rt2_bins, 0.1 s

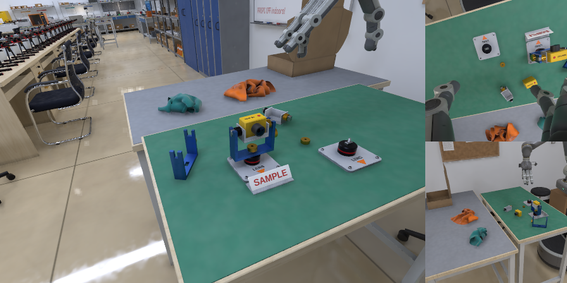R 548 64 273, 0 0 -100, 8 100 0, 139, tips 0 -83 176, 30 123 158, 0 79 179, -30 123 158. Camera 29 431 384, 85 -10 -52, -16 -98 -8

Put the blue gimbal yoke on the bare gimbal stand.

0 128 146 122 128 128 105 36 128 131 130 128 127 129 128 122 130 128 127 129
